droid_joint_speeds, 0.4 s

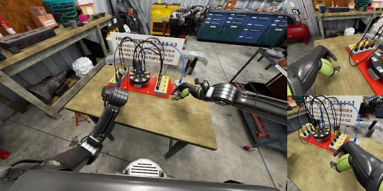R joints 83 69 -93 127 54 -38 90, 452 -143 167, 3 62 -78, 100 -5 0, 12, tips 15 28 124, 15 66 125, 6 44 74, -10 40 66, -21 40 59. L joints 23 8 -28 126 -32 -115 96, 478 191 146, 59 -11 -80, -22 -98 -2, 12, tips 16 -28 124, 15 -66 126, 6 -44 74, -10 -40 66, -21 -39 60. Torso joints 455. Base. Head 3 49. Camera 100 3 570, 65 4 -76, 6 -100 0

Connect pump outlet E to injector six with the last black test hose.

[-0.01, 0.05, 0.00, 0.08, -0.04, -0.02, 0.04, 0.88, 0.000, 0.000, 0.000, 0.000, 0.000, 0.000, 0.000, 0.000, 0.000, 0.000, 0.000, 0.000, 0.000, 0.000, 0.000, -0.04, 0.00, 0.04, 0.05, -0.01, 0.00, -0.04, 0.88, 0.000, 0.000, 0.000, 0.000, 0.000, 0.000, 0.000, 0.000, 0.000, 0.000, 0.000, 0.000, 0.000, 0.000, 0.000, 0.000, 0.000, 0.000, 0.000, 0.00, 0.00]
